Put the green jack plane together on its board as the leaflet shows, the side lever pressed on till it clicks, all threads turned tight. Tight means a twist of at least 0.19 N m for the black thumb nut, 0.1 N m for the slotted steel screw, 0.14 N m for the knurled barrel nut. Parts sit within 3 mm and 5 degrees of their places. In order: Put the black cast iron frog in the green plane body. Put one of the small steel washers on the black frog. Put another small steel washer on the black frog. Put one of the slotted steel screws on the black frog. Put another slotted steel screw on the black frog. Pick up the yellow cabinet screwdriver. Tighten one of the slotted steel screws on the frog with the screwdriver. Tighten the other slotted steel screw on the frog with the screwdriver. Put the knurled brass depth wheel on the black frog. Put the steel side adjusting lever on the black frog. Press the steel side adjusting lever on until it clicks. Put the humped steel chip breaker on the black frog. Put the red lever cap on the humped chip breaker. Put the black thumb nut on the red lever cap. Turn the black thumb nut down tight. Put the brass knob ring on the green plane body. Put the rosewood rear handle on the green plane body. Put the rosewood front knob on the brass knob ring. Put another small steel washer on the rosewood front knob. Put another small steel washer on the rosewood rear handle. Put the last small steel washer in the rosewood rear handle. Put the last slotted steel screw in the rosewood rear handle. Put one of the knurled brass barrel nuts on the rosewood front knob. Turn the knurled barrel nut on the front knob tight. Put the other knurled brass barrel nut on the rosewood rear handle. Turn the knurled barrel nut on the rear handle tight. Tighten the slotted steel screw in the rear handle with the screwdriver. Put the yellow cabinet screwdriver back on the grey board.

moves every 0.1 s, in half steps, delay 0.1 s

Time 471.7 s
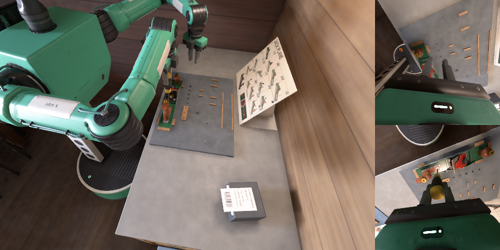C554 R483625401500600501530499595028e460586311 L512634450500600500578500438027e471584533

R498500498500514500500
R497500497500546500500
R497500497500580500500e497484497
R497500497500598500500
R495500497500604500500
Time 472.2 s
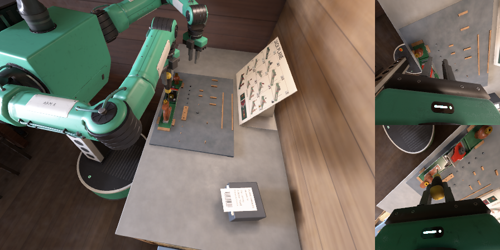C554 R483625400500600501567499574028e459584311 L512634450500600500578500438027e471584533

R495500497500606500500
R494500499500604500500
R494500499498606500500
R494500501498608500500
R494500499500606500500
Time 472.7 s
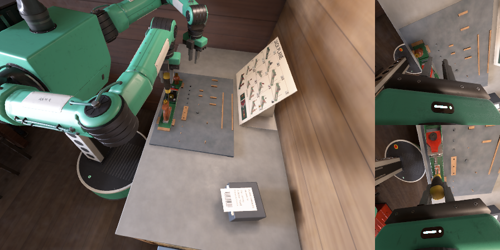C554 R482625400500600501598500482028e458579310 L512634450500600500578500438027e471584533

R494502499500606500500
R496502501500606500500e495474505
R496502501498604500500
R496502501498608500500
R498502502500608500500
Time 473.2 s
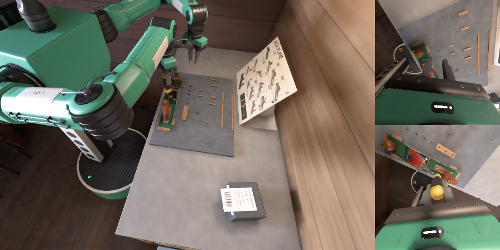C554 R481626401500600500528500404028e456571311 L512634450500600500578500438027e471584533

R498502502500608500500
R498502502500598500500
R498496500500556500500
R498492500500504500500
R497490497500452500500
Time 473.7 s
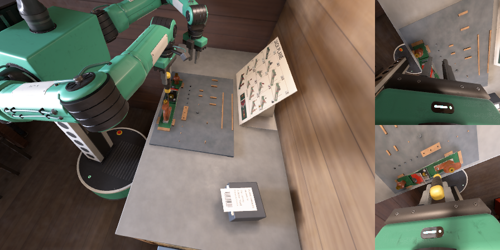C554 R481625401499600500467500406028e455566312 L512634450500600500578500438027e471584533

R497494497500414500500
R497496497500398498500
R497498497500398498500
R497496495500398500500
R497498495500396500500
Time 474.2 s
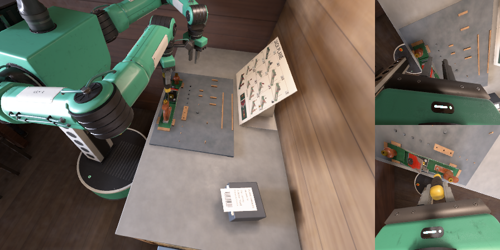C554 R481624401500600500554500416028e457573311 L512634450500600500578500438027e471584533

R499498496500398500500
R498498498500396500500
R500496498500396500500
R500498498500396500500
R500498498500398500500
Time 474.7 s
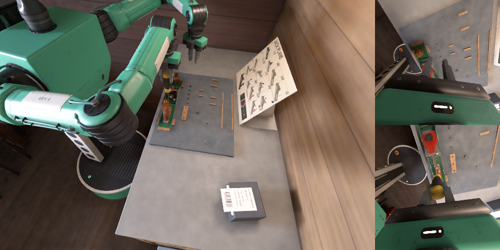C554 R482624400500600500599500489028e458578310 L512634450500600500578500438027e471584533

R500498500500396500500
R500498500500396500500
R498498500500396500500
R498500502500396500500
R500500502500404500500
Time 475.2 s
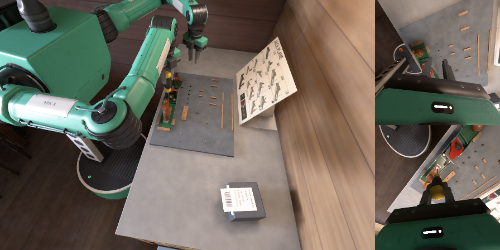C554 R483624400500600500564499577028e459584311 L512634450500600500578500438027e471584533

R498502500500442500500
R496504499500480500500
hold
hold
R498498498
hold
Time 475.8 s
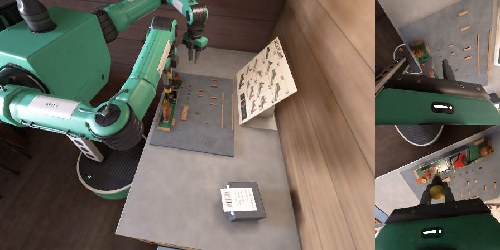C554 R483625401500600500533500595028e460586312 L512634450500600500578500438027e471584533

hold
R496498499500498500500
R496500499500500500500
R496500499500506500500
R497500497500522498500
R497500497500546498500
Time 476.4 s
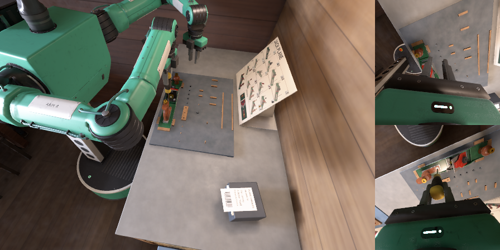C554 R483625401500600500536499593028e460586311 L512634450500600500578500438027e471584533

R497500495500566500500e497490495
R497500497500574500500
R497500497500568500500
R497500497500554500500
R497500497500544500500
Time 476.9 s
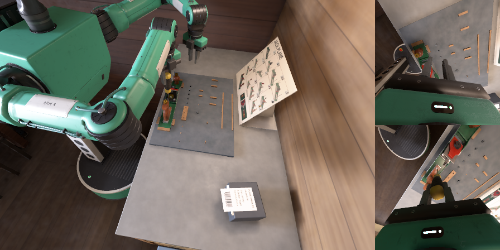C554 R482625400500600501580499561028e459584311 L512634450500600500578500438027e471584533

R496500499500542500500
R496500499498540500500
R496500499498540500500
R497500497500540500500
R495500497500540500500
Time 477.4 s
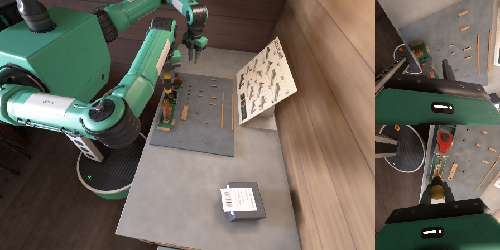C554 R482625400500600500598500520028e459582310 L512634450500600500578500438027e471584533

R495500497500540500500
R496500499498540500500
R496500499498540500500
R496500499498540500500
R496500499500542500500
